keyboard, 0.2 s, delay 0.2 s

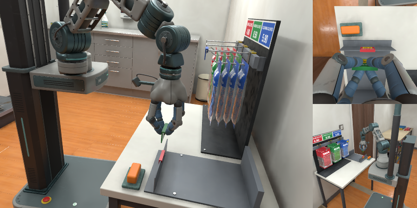R 50 324 597, 1 100 0, 84 0 55, 16, tips 0 -19 156, 18 0 157, 0 15 156, -15 0 157. Base. Camera 489, 3 38 92, 100 -7 0

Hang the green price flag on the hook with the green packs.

> d10 r25 w41 x15 index 0 1 0 ring 1 1 -1
